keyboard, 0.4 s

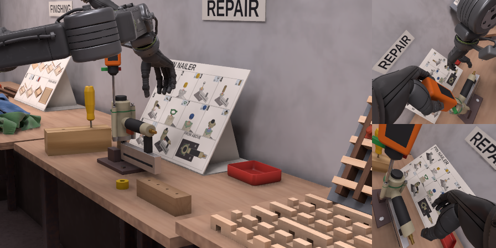R -80 202 1503, 0 100 0, 49 0 87, 52, tips 13 7 105, 18 72 106, 3 72 105, -10 72 102, -23 73 92. L -190 75 1584, 0 100 0, -99 0 -17, 35, tips 10 -14 104, 18 -61 105, 4 -62 105, -10 -63 102, -23 -57 92. Base. Camera 422, 0 19 98, 100 0 0

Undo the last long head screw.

L> r2 w1 x15 thumb 2 0 -1
